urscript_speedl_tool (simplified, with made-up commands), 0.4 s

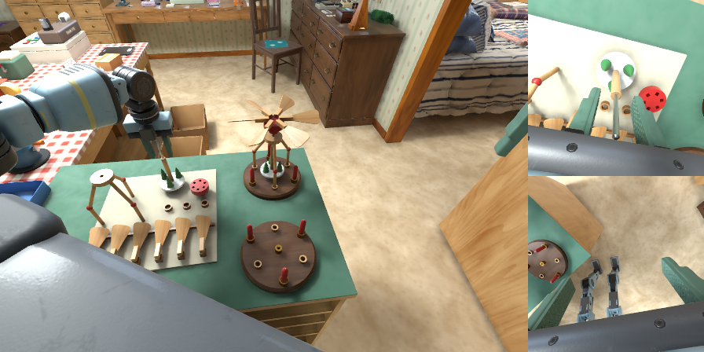R 384 208 239, 0 100 0, 93 0 -38, 110. L -301 463 548, 0 100 0, 99 0 15, 39. Base. Camera 616, 0 71 70, 100 0 0

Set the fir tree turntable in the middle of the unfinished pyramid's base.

right: speedl(in_tool([0.000, 0.000, 0.000, 0.00, 0.00, 0.00]), a=5)
right: rq_move(0)
left: speedl(in_tool([0.000, 0.000, 0.000, 0.01, 0.00, 0.00]), a=5)
left: rq_move(255)
set_base([0.000, 0.000, 0.000])
